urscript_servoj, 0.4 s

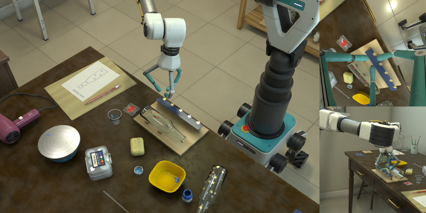R joints 86 65 -85 120 -106 82 116, 484 -235 57, 21 0 -98, -47 88 -10, 25, tips 0 -19 167, 16 10 167, -17 10 167. Torso joints 262. Camera 1181 463 1087, -47 -48 -74, -70 72 -3
servoj([1.5059, 1.1424, -1.4783, 2.0961, -1.8511, 1.4256, 2.0317])
rq_move(219)
set_thumb([0.000, -0.019, 0.167])
set_index([0.016, 0.010, 0.167])
set_middle([-0.017, 0.010, 0.167])
set_torso([0.262])

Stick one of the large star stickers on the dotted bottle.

servoj([1.4711, 1.1281, -1.4975, 2.0843, -1.8919, 1.4029, 2.0421])
rq_move(218)
set_middle([-0.017, 0.009, 0.167])
